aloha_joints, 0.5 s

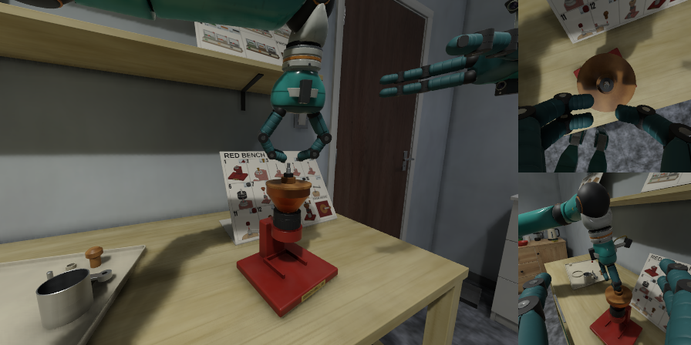R joints 48 45 9 91 121 -83 42, 488 -193 386, 11 99 -7, 99 -10 6, 126, tips 0 -75 146, 12 74 147, -12 74 147. L joints 111 28 -75 74 -90 92 -12, 532 -21 252, 22 6 -97, 17 -99 -2, 22, tips 0 20 129, 12 -19 131, -12 -19 130. Torso joints 479. Base. Camera 200 9 274, 99 9 -13, 9 -100 0
[1.930, 0.495, -1.314, 1.283, -1.572, 1.604, -0.211, 0.18, 0.000, 0.020, 0.129, 0.012, -0.019, 0.131, -0.012, -0.019, 0.130, 0.843, 0.790, 0.159, 1.584, 2.119, -1.440, 0.736, 1.00, 0.000, -0.075, 0.146, 0.012, 0.074, 0.147, -0.012, 0.074, 0.147, 0.479, 0.000, 0.000, 0.000]

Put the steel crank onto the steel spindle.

[1.934, 0.499, -1.309, 1.302, -1.565, 1.612, -0.194, 0.28, 0.000, 0.031, 0.139, 0.012, -0.029, 0.140, -0.012, -0.029, 0.140, 0.843, 0.790, 0.159, 1.585, 2.119, -1.440, 0.737, 1.00, 0.000, -0.075, 0.146, 0.012, 0.074, 0.147, -0.012, 0.074, 0.147, 0.479, 0.000, 0.000, 0.000]
